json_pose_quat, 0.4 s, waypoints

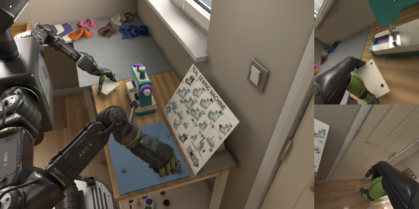R 409 -435 291, 14 -10 -98, 81 -56 17, 23, tips 15 20 124, 15 73 125, 7 44 74, -10 40 66, -22 39 59. L 341 356 58, 0 -1 -100, -81 -59 1, 96, tips 15 17 121, 21 -107 124, 4 -105 126, -13 -104 121, -28 -100 105. Base. Camera 259 -878 930, 22 73 -64, 95 -30 -1
{"right": {"position": [0.409, -0.435, 0.291], "rotation": [0.076, 0.883, 0.461, 0.042], "gripper": 0.023, "thumb": [0.015, 0.020, 0.124], "index": [0.015, 0.073, 0.125], "middle": [0.007, 0.044, 0.074], "ring": [-0.010, 0.040, 0.066], "little": [-0.022, 0.039, 0.059]}, "left": {"position": [0.341, 0.356, 0.058], "rotation": [0.004, 0.893, -0.451, 0.001], "gripper": 0.096, "thumb": [0.015, 0.017, 0.121], "index": [0.021, -0.107, 0.124], "middle": [0.004, -0.105, 0.126], "ring": [-0.013, -0.104, 0.121], "little": [-0.028, -0.100, 0.105]}, "base": [0.000, 0.000, 0.000]}

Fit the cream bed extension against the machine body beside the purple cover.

{"right": {"position": [0.410, -0.435, 0.291], "little": [-0.021, 0.040, 0.059]}, "left": {"position": [0.351, 0.360, 0.097], "rotation": [0.005, 0.880, -0.474, 0.000], "gripper": 0.092, "thumb": [0.016, -0.007, 0.126], "index": [0.021, -0.095, 0.128], "middle": [0.004, -0.098, 0.126], "ring": [-0.013, -0.098, 0.122], "little": [-0.028, -0.101, 0.104]}}
